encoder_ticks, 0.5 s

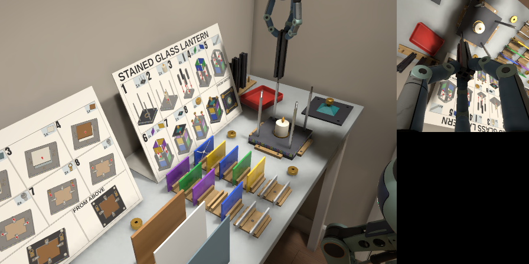R joints 18 -2 103 5 70 -98, 372 -110 1084, -1 2 -100, 20 98 2, 16, tips 0 -12 145, 17 8 145, -16 8 145. Torso joints 216. Base. Camera 158 774 1396, 39 -71 -58, -89 -46 -3
2253,2029,3224,2099,2839,935,16,0,-12,145,17,8,145,-16,8,145,216,0,0,2048

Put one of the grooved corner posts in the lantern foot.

2253,2031,3235,2100,2825,934,1,0,-3,140,-1,0,135,2,-1,136,216,0,0,2048
